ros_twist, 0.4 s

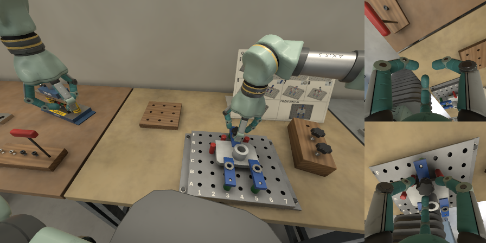R 480 -70 109, 0 -1 -100, -56 -83 1, 49, tips 0 -32 147, 28 16 146, -28 16 147. L 342 427 214, 0 0 -100, 98 19 0, 30, tips 0 23 133, 20 -12 132, -20 -12 132. Base. Head 15 43. Camera 105 23 469, 70 19 -68, 26 -97 0

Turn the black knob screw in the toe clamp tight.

right_twist: {linear: {x: -0.002, y: 0.000, z: 0.000}, angular: {x: 0.00, y: 0.01, z: 1.99}}
right_gripper: {position: 0.049}
right_thumb: {thumb_x: 0.000, thumb_y: 0.000, thumb_z: 0.000}
right_index: {index_x: 0.000, index_y: 0.000, index_z: 0.000}
right_middle: {middle_x: 0.000, middle_y: 0.000, middle_z: 0.000}
left_twist: {linear: {x: 0.000, y: 0.000, z: 0.000}, angular: {x: 0.00, y: 0.00, z: 0.00}}
left_gripper: {position: 0.030}
left_thumb: {thumb_x: 0.000, thumb_y: 0.000, thumb_z: 0.000}
left_index: {index_x: 0.000, index_y: 0.000, index_z: 0.000}
left_middle: {middle_x: 0.000, middle_y: 0.000, middle_z: 0.000}
cmd_vel: {linear: {x: 0.000, y: 0.000}, angular: {z: 0.000}}
head: {pan: 0.00, tilt: 0.00}
